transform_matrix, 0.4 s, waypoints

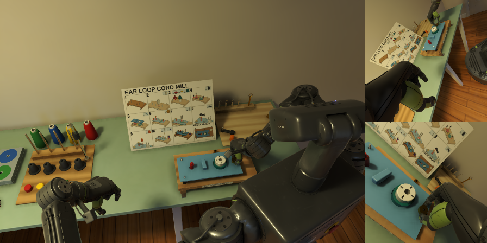R 351 -88 858, -1 2 -100, 97 -23 -1, 9, tips 15 30 124, 15 63 126, 7 45 63, -10 43 56, -22 42 51. L 332 432 996, -1 -1 -100, -40 92 0, 25, tips 15 -19 125, 15 -74 125, 7 -44 74, -10 -41 66, -21 -39 60. Base. Camera -145 405 1770, 63 -32 -71, -48 -88 -3
right matrix: 0.227 0.974 -0.006 0.351 0.974 -0.227 0.019 -0.088 0.017 -0.010 -1.000 0.858; gripper: 0.009; thumb: 0.015 0.030 0.124; index: 0.015 0.063 0.126; middle: 0.007 0.045 0.063; ring: -0.010 0.043 0.056; little: -0.022 0.042 0.051
left matrix: -0.915 -0.402 -0.010 0.332 -0.402 0.915 -0.006 0.432 0.011 -0.002 -1.000 0.996; gripper: 0.025; thumb: 0.015 -0.019 0.125; index: 0.015 -0.074 0.125; middle: 0.007 -0.044 0.074; ring: -0.010 -0.041 0.066; little: -0.021 -0.039 0.060
base: 0.000 0.000 0.000

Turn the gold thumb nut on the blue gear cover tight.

right matrix: 0.368 0.930 -0.002 0.350 0.930 -0.368 0.005 -0.086 0.004 -0.004 -1.000 0.859; gripper: 0.000; thumb: 0.018 0.045 0.120; index: 0.018 0.045 0.120; ring: -0.011 0.043 0.056; little: -0.021 0.041 0.052
left matrix: -0.915 -0.402 -0.009 0.331 -0.402 0.915 -0.006 0.432 0.011 -0.002 -1.000 0.996; thumb: 0.015 -0.019 0.124; ring: -0.010 -0.040 0.065; little: -0.022 -0.039 0.059
